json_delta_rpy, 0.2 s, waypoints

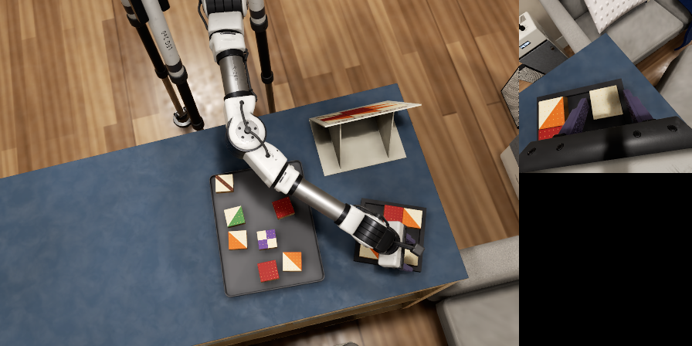R 981 32 33, 40 40 -83, 70 -72 -1, 63. Base. Camera 1032 -360 1433, -32 14 -94, 58 81 -7

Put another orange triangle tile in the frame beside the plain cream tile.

{"arm": {"position": {"x": -0.1, "y": 0.3, "z": 0.1}, "rotation": {"roll": 0.0, "pitch": -0.1, "yaw": 0.0}, "grip": 0.55}}
